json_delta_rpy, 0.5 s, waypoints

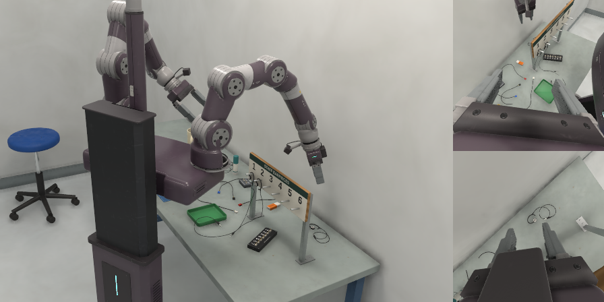R 440 -430 219, 14 -28 -95, -87 -49 1, 52. L 322 32 416, 20 -73 -65, -97 -4 -25, 94. Base. Camera -1105 -913 1024, 79 45 -41, 51 -86 3

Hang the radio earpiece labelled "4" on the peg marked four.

{"right": {"position": {"x": 14.9, "y": -7.5, "z": -165.1}, "rotation": {"roll": -0.5, "pitch": -0.2, "yaw": 0.5}}, "left": {"position": {"x": 0.0, "y": -0.3, "z": -0.1}}, "base": {"forward": 0.2, "left": 0.0, "turn_left": 0.0}}
